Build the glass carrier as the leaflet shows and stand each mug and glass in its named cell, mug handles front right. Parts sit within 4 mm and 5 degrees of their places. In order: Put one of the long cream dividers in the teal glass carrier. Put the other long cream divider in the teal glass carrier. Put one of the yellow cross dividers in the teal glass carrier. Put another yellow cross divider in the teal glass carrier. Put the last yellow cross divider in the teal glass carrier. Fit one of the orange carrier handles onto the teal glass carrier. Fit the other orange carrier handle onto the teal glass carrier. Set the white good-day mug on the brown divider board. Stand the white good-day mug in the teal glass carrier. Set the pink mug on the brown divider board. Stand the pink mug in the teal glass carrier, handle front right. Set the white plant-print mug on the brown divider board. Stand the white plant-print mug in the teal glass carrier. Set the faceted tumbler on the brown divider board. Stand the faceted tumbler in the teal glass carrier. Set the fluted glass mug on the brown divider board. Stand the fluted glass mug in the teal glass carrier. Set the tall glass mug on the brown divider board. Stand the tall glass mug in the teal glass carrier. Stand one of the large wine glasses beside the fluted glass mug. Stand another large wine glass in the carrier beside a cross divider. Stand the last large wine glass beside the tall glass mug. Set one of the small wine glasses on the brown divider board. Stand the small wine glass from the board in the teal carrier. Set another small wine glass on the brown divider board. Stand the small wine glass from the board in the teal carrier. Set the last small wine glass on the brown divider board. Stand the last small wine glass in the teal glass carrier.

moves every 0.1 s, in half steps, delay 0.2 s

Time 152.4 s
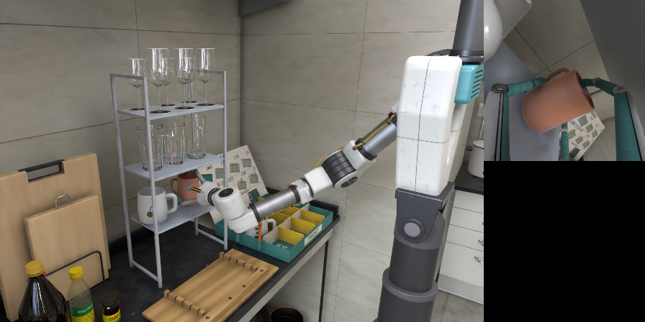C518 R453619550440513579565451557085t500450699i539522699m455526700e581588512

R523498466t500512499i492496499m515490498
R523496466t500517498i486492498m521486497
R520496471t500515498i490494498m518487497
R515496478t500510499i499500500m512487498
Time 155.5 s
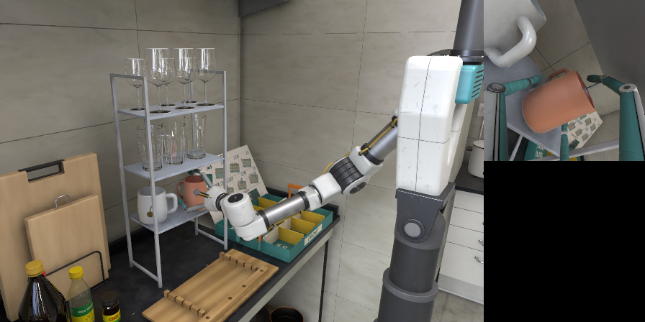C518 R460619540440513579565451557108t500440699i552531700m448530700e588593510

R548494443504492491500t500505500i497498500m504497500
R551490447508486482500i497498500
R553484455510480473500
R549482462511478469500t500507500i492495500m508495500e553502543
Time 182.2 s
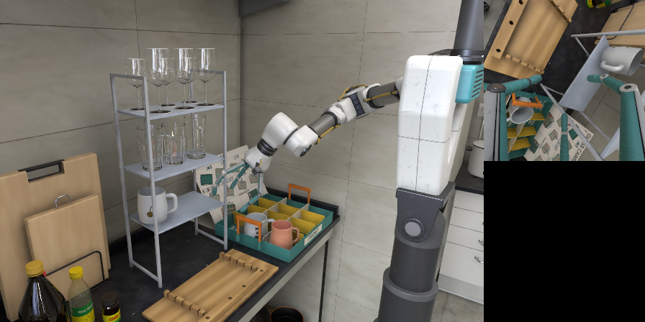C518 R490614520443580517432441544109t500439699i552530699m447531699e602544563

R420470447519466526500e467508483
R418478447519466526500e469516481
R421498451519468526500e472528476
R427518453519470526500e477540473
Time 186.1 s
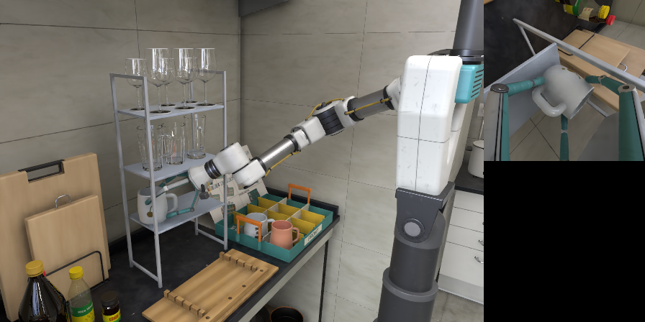C518 R436619513417556505444417504093t500450699i547526700m452526700e577554544

Rt500514498i474489496m527487496
Ri473489496m528487496
Rt500514499i471488496m529486496
R501498498t500515498i470488495m531485495
R511494493t500516498i468487495m533485495e506494509
R522488491t500517498i467486494m535484494
R536486485i464486494m537484494
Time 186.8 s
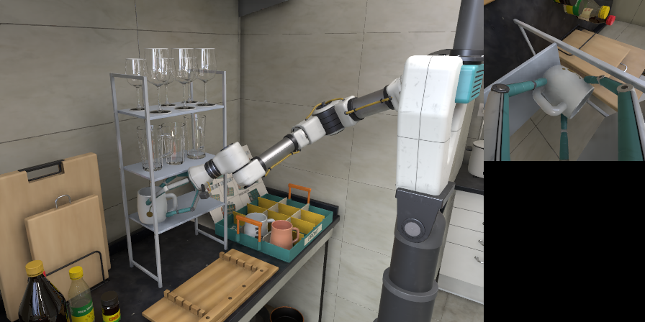C518 R437618513417556505444417504089t500455698i546525699m453526699e577553545

R545486481t500512499i462486493m541484492
R554488475i459488492m544485491
R559488472t500508499i456491491m547486490
R567488464t500504499i453493490m546490491e537502524
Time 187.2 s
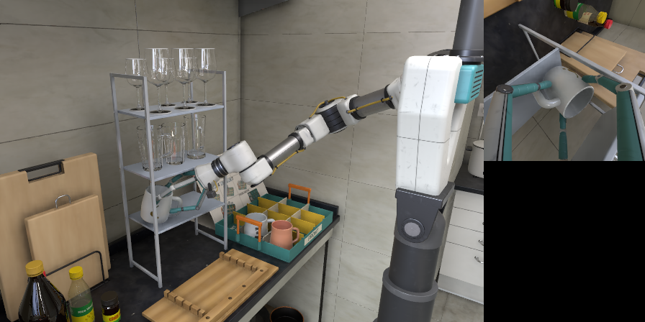C518 R444617510417556505444417504078t500466697i546520699m453522699e581553548

R574486458t500503500i455494491m543493492e538500524
R584484454t500502500i457496492m543493492e540504523
R585484451t500501500i456497491m543494492e542508521
R585486451t500500501m544494492e541512517
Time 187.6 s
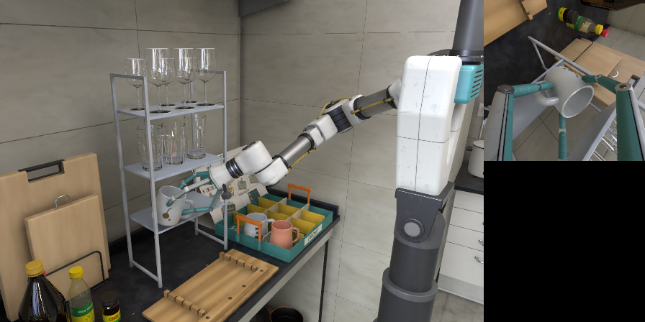C518 R457615504417556505444417504078t500466697i546521699m453522699e588554552

R583490452t500499501i456497492m544495492e538514514
R583504452501502498500t500498501i456498492m545496492e532520507
R581526458501504494500m545497492e529528499
R571558477498510490500i457497492m546497492e527536492
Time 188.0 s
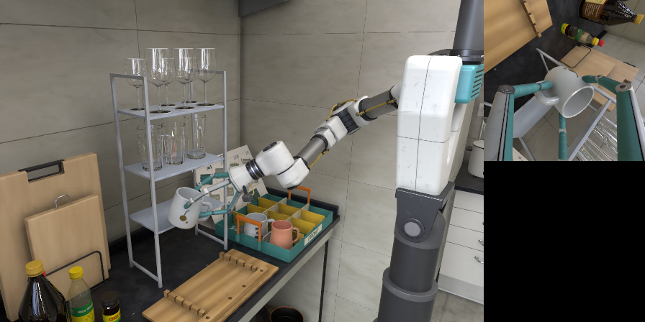C518 R474614495418557506444417504080t500464698i545523700m453522699e594556555

R560586500497516486500e526540488
R555604516498518484500e525542486
R552610521498518482500e523542484
R552612521497518480500m545496491e523540482
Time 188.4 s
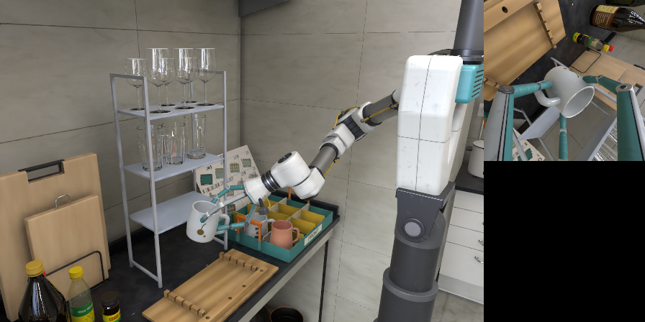C518 R484628495422562511438422510081t500464699i546523700m453523700e598563553

R550610519496518482500e520540481
R538606514499514486500e515540478
R524598507500510492500e511538475
R511576502e507530478
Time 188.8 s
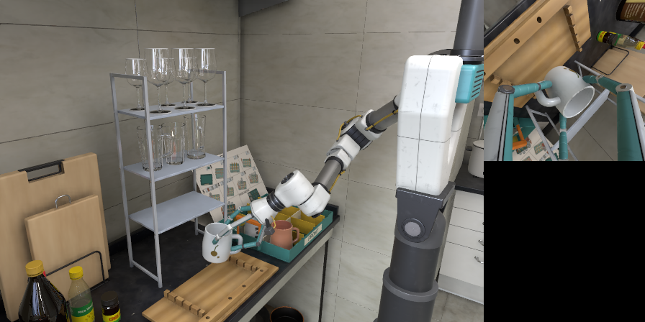C518 R493648500431571517432429518081t500464699i546523700m453523699e602571549

R504550499
R501524498500500500500
Ri456495491
hold
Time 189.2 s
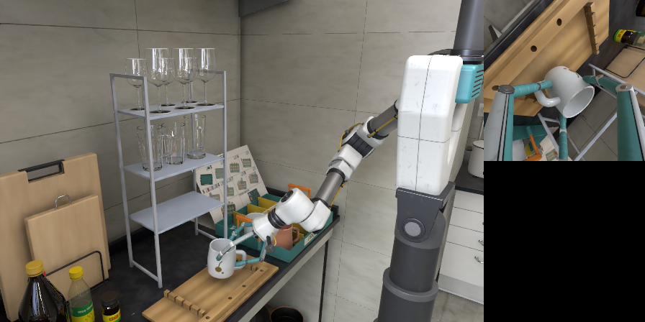C518 R494660500433572519431430519081t500464699i546523700m453523699e603575546

hold
R500502498498500492500
R500506498497500486500
R498512499497500486500
R500514498
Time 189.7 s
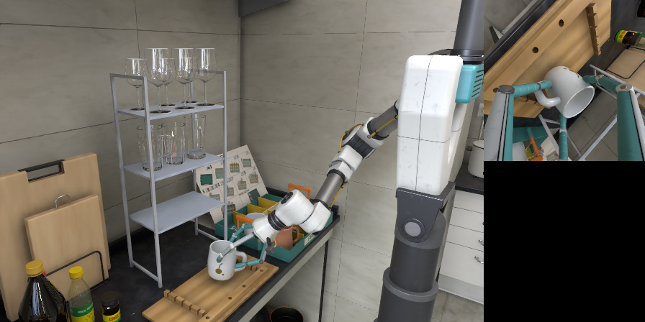C518 R494661500436574518428433520081t500464699i546523700m453523699e601575546

R500510498499500496500
R501502498
hold
Rt500512497i464482493m537481493
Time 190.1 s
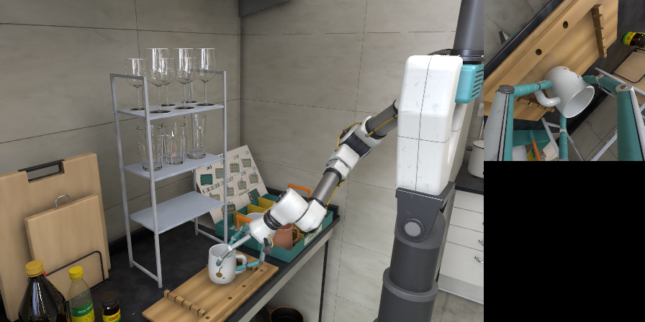C518 R494663500438577517426436521081t500464699i546524700m453524699e600574545

hold
R501500498t500508498i472487496m528487496
Rt500501500i490498499m510498499
Rt500498501i500503500m500503500
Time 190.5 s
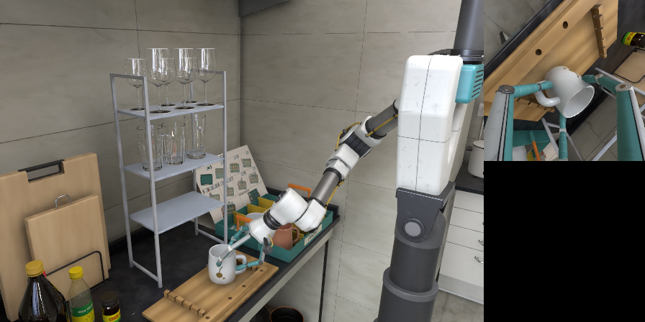C518 R494663500438577517426436521078t500466698i546521700m453521700e600574545

Rt500497501i501503500m499503500
Rt500496501i501502500m499502500
Rt500496500i501502500m499502500
Rt500492500i504504500m496504500
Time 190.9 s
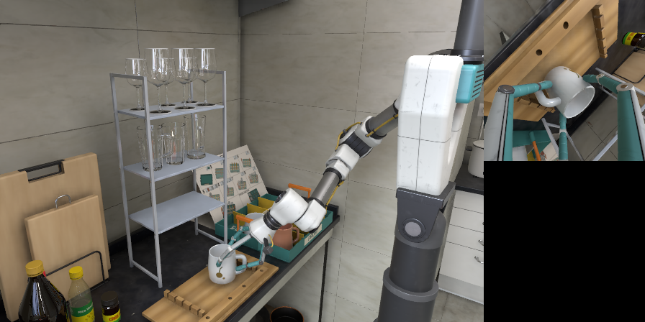C518 R494664500439577517426436521084t500463698i549524700m451525699e600574545

Rt500482501i509508500m491508500
Rt500478501i512510500m488509500
Ri507506500m493506500
Rt500493500i501502500m498502500
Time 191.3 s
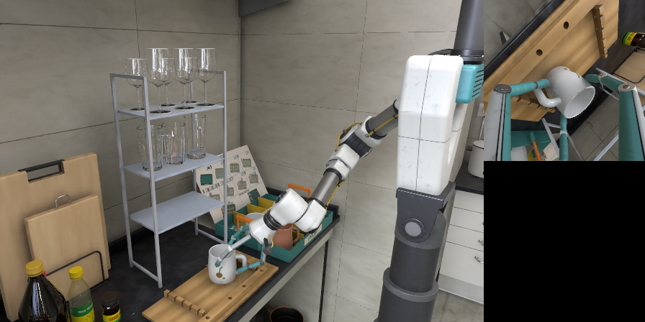C518 R494664500439577517426436521106t500448699i555530700m444531700e600574545

Rt500498500i497499500m502499500
Ri496498500m503498500
Rm504498500
Ri498499500m504498500
hold
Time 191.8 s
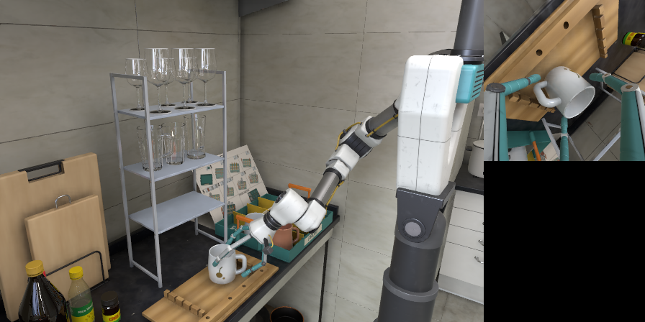C518 R494664500439577517426436521115t500437700i556532700m444532700e600574545

R503494497
R513482493502498500500
R520466489501496498500e505480519
R511446485504486491500e486456530
R492430483507474484500e461430534
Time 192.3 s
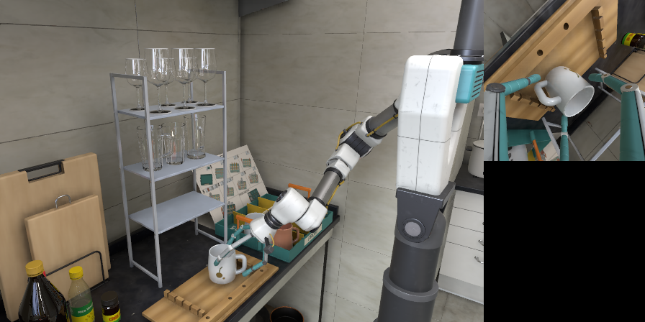C518 R496661500439577517425437520115t500437700i556532700m445532700e601573546

R474428486509466477500
R469434489511462475500t500502500i498499500m502499500
R471448492511460475500t500505500i496498500m504498500
R477460499511460475500i496498500m504498500
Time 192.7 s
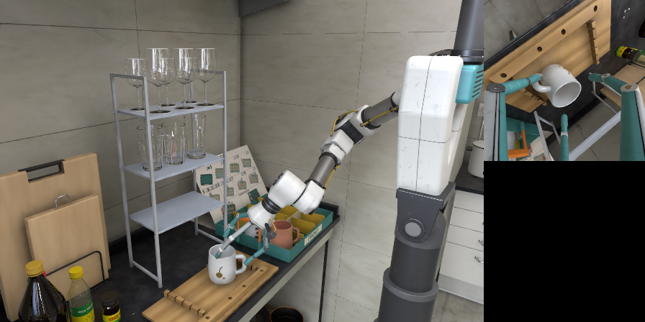C518 R493650497445583510417445502114t500437700i556532700m445532700e592560552

R481476505511462475500t500504500i496498500m504498500
R483488508512462473500t500504500i495497500m505497500e446420498
R486498511512462473500t500513499i484490499m517490499e447424492
R488500511511462475500t500499500i499499500m501500500e448428488
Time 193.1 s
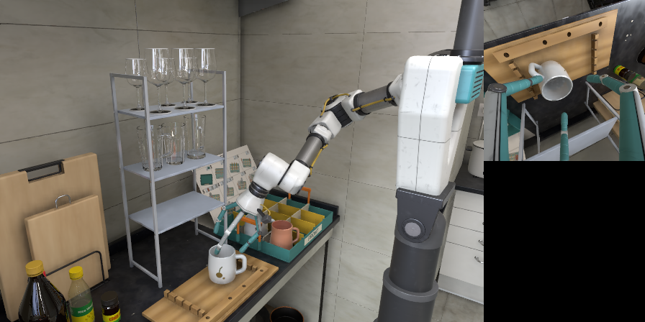C518 R490646498458591504412460475099t500444700i549528700m452528700e583546553

R489504513511462475500t500496500i504502500m495503500e451438483
R489504513511462475500e449446475
R488502511511460475500i503502500e448450469
R490504509511462475500
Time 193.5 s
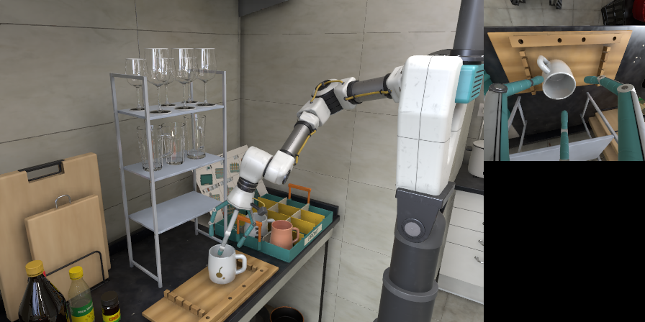C518 R489647500470595502414474455100t500443699i549528700m451528699e574535550

R493510506508472482500
R497516503505482488500
R499514502
R500506500
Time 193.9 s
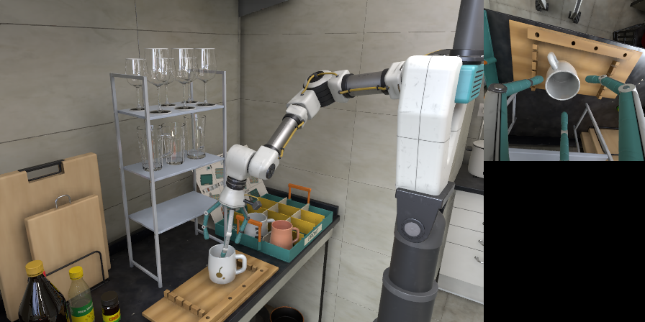C518 R488649502481598502422486439101t500443699i549528700m450529699e567530545

hold
hold
R501510496501500498500
R501522498
R501534498
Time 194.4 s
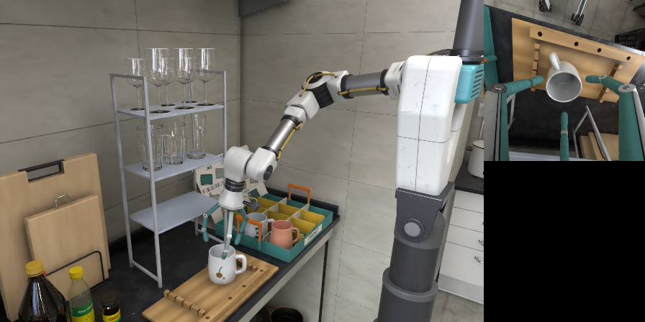C518 R488651502482598502423487438101t500443699i549528700m450529699e566531544

R500540500
R500534498
R500526498
R499514496
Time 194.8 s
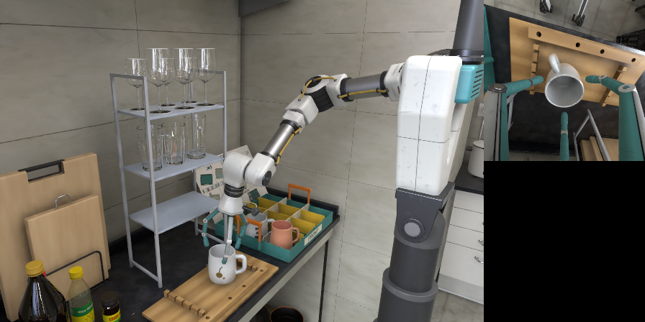C518 R488657502483599502423488438101t500443699i549528700m450529699e566536542

hold
hold
R501498498t500503500i498499500m503498500
Rt500505500i496498500m504497500
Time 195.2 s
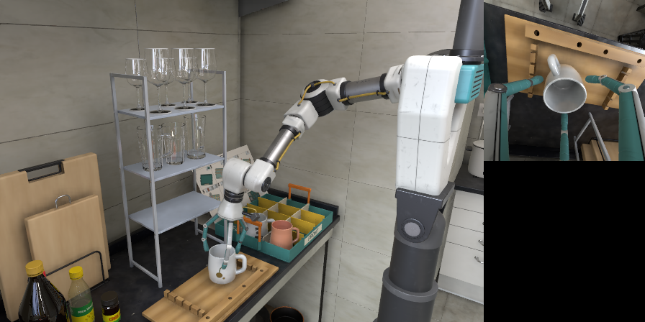C518 R488659502483599502423488438101t500443699i549528700m450529699e566537541

Rt500505500m504497500
Rt500505500i496498500m505497500
Rt500505500i496497500m505498500
Rt500505500i496497500m505498500
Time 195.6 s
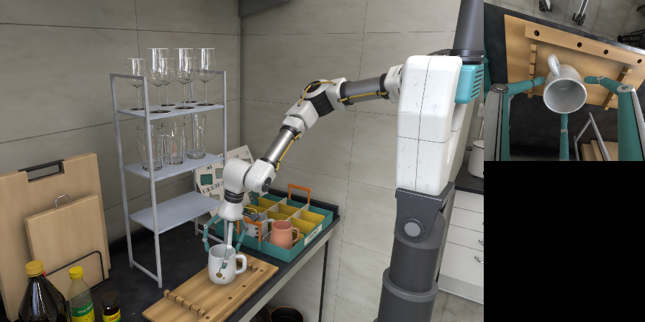C518 R488659502483599502423488438091t500449699i546526700m455526699e566537541

Rt500505500i496498500m500501500
Rt500501500i498499500m502499500
Rt500512498i484491498m517490498
Rt500524496i469482494m532481494
Rt500532493i459476489m541476489
hold
Ri461476489m540476489
Rm540475489
hold
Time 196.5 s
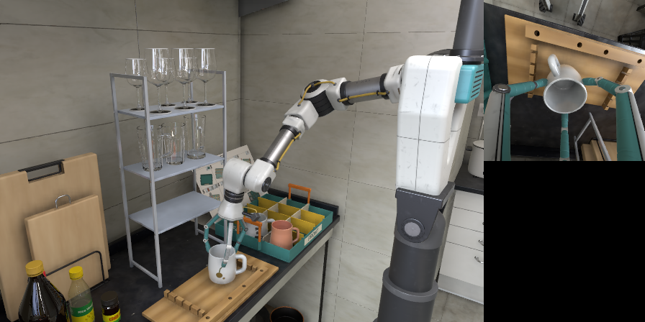C518 R488659502483599502423488438081t500455699i541525699m459525699e566537541

hold
R501478496
R501456498e500466510
R503420503500498500500
R511396512
R530388532500496498500
R549390550500494498500e557418560
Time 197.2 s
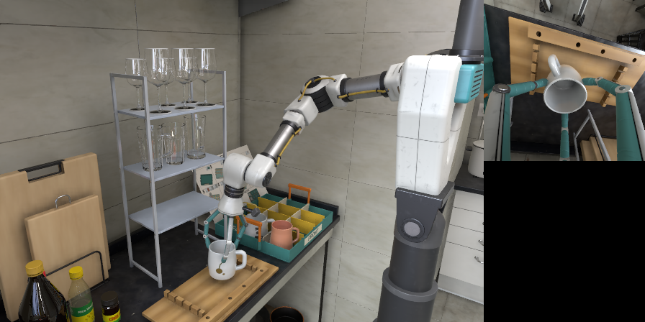C518 R489651502483598502423488437081t500455699i541525699m459525699e567529545

R563398565500492498500e573418565
R568402570500490500500e581422563
R568406570502490500500e590428559
R566408573502492500500e590432551
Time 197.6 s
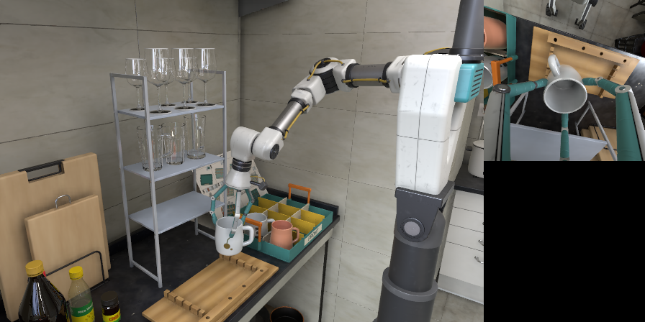C518 R497632512483599501425488434081t500455699i541525699m459525699e579515556

R563412578500492498500e593440544
R558418587500492498500e597442539
R544436601500490498500
R527456615501490498500
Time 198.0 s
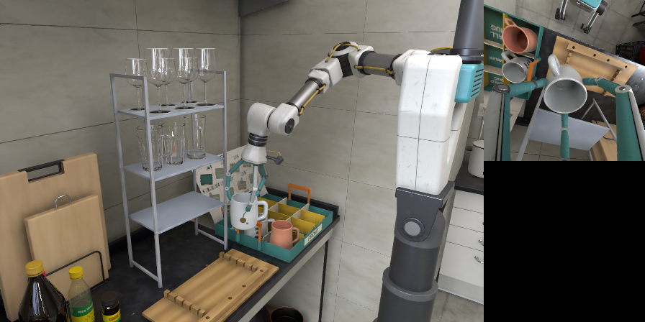C518 R508617526483598501429488430081t500455699i541524699m459525699e596503565

R502486621501492498500
R479514622501492498500
R461538614500494500500e484534500
R449554605e463540492
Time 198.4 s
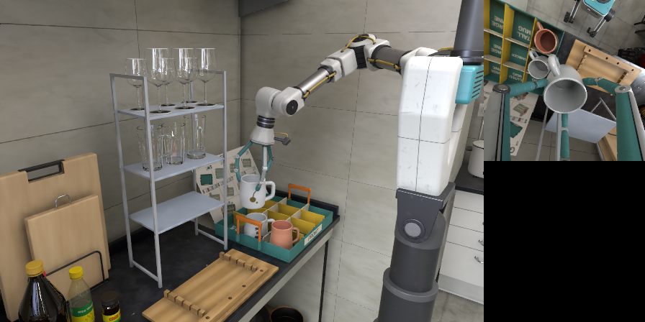C518 R512611546483599499433488427081t500455699i541524699m459525699e605502568

R443560598502496501500
R442564596
R442566594
R447570590502498500500
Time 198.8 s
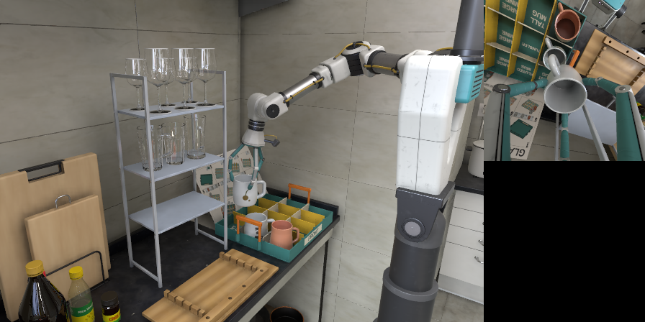C518 R503621565483599498436488425081t500455699i541524699m459525699e597510566

R458578567e436580464
R475584543e449576465
R488572517e463560472
R497550505502500501500e481544482
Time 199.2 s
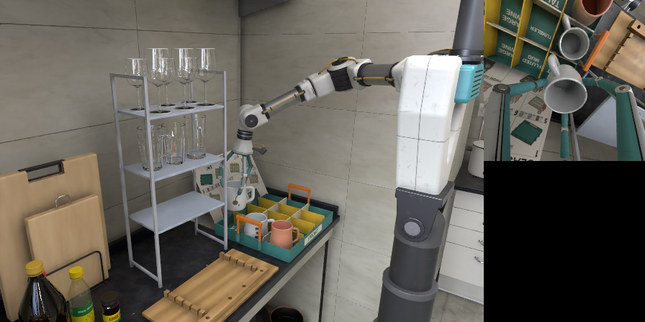C518 R494637581484599498437488424081t500455699i541524699m459525699e586524560

R500524498e489524490
R503508497m539474489
hold
hold
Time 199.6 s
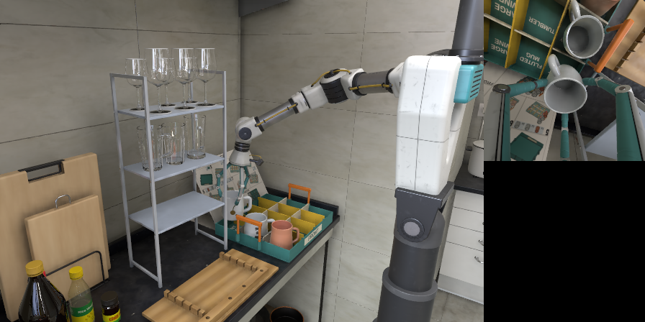C518 R493644582484599498437488424081t500455699i541524699m459525699e584529558

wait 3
R501492496
hold
hold
R503494497
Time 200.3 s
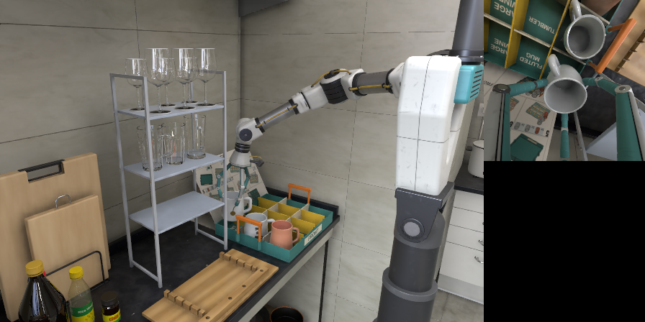C518 R493644582483599499437488423081t500455699i541525699m459525699e584529558

hold
hold
R502508500
R504522501
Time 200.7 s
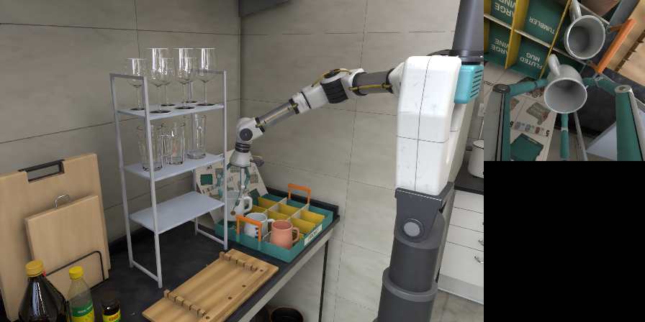C518 R494644582483599499437488424081t500455699i541525699m459525699e584529558

R504538499
R503544497
R501546496
R501546496
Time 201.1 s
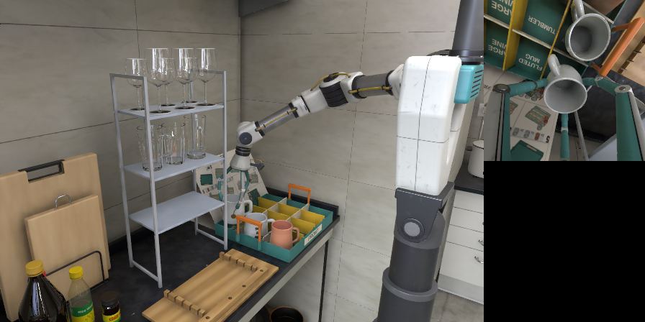C518 R494651583484599498437488424081t500455699i541525699m459525699e583534557

R501538496
R503528495
R501520496e485522481
R501516498e486518483
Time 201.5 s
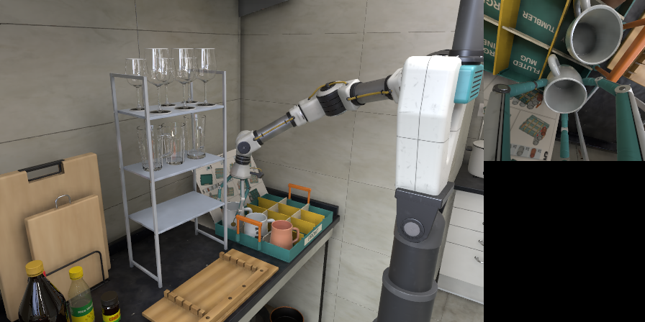C518 R494658583484599498437488423081t500455699i541525699m459525699e581540554

Re489514486
R503504495t500522497i470481493m530480493
Rt500508499i490493499m510493499
Rt500499500i501500500m499500500
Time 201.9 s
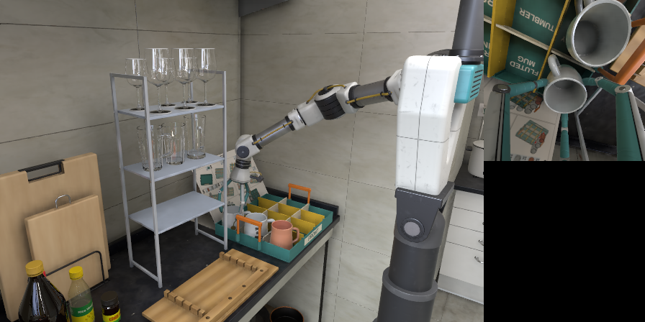C518 R494661583483599499437488424081t500455699i541525699m458525699e579542552

Rt500499500i501501500m499501500
Rt500499500i501501500m499501500
Rt500498500i502501500m499501500
Rt500494500i505502500m496502500
Rt500492500i507503500m493503500
Rt500494501i504502500m495502500
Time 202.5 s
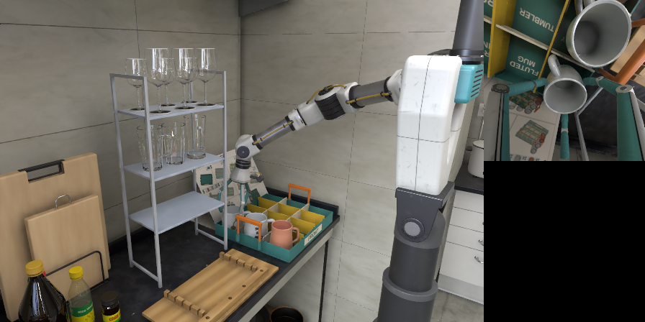C518 R494661583483599499437488424090t500450699i545527700m455527700e579542552

Rm499500500
hold
hold
R501478498
R501456496t500502500i498499500m502499500
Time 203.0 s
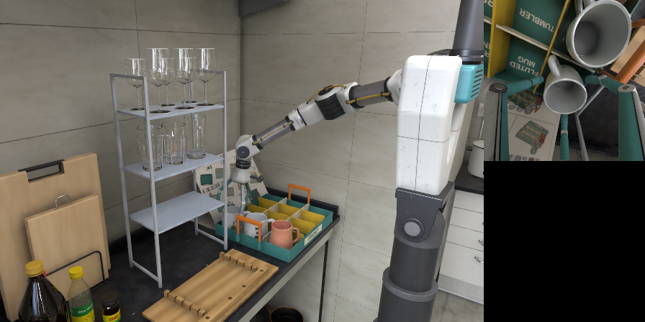C518 R494661583483599499437488424100t500444700i549529700m451528700e579542552

R504424493500502502500t500506500i492495500m508495500e527444535
R509402486499508506500t500501500i499499500m501499500e542422548
R520396473499518513500
R533404457496528519500m497502500
